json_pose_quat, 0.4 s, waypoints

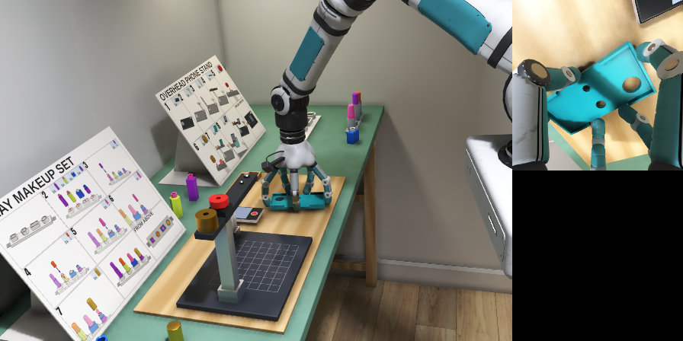R 503 -371 30, 0 0 -100, 5 -100 0, 62, tips 0 -45 146, 71 -22 146, 20 30 146, -20 30 146, -72 -23 147. Base. Camera 343 847 670, 19 -89 -42, -98 -16 -10
{"arm": {"position": [0.503, -0.371, 0.030], "rotation": [0.000, -1.000, -0.027, 0.001], "gripper": 0.062, "thumb": [0.000, -0.045, 0.146], "index": [0.071, -0.022, 0.146], "middle": [0.020, 0.030, 0.146], "ring": [-0.020, 0.030, 0.146], "little": [-0.072, -0.023, 0.147]}, "base": [0.000, 0.000, 0.000]}

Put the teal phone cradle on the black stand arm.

{"arm": {"position": [0.503, -0.371, 0.052], "rotation": [0.001, -1.000, -0.023, 0.001], "gripper": 0.047, "thumb": [0.000, -0.034, 0.144], "index": [0.050, -0.017, 0.147], "middle": [0.014, 0.015, 0.141], "ring": [-0.014, 0.015, 0.141], "little": [-0.050, -0.016, 0.148]}}
